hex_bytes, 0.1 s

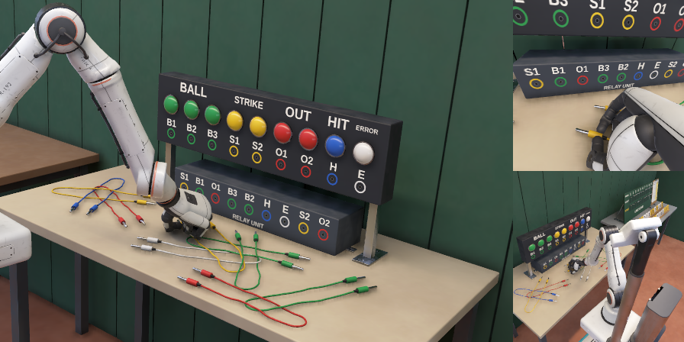R -153 759 1794, -21 86 47, 92 0 39, 0, tips 26 54 153, 26 82 154, 9 61 93, -14 58 83, -30 58 75. Base. Camera 755, 2 30 95, 100 -7 0

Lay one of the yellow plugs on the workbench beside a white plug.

81B83F7C9800800800FFF7F97D780A7F982680A80080183D8037F58208057E7822800800800
